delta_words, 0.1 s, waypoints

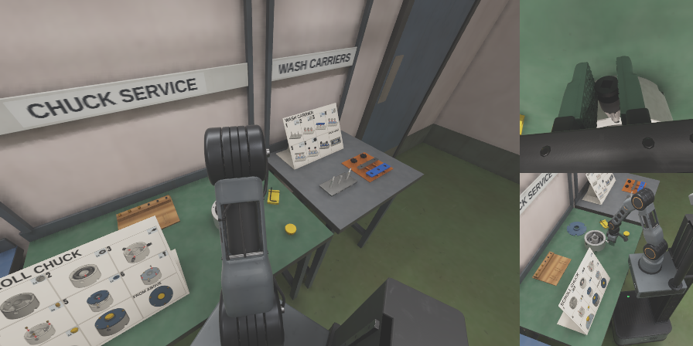R -63 680 446, 1 100 -1, -87 0 -49, 21. Base. Head -59 41. Camera 765, 0 65 76, 100 0 0

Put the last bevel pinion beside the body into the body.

R left 4 down 25 away 6 tipaway 0 close 21 B499500500 E501500
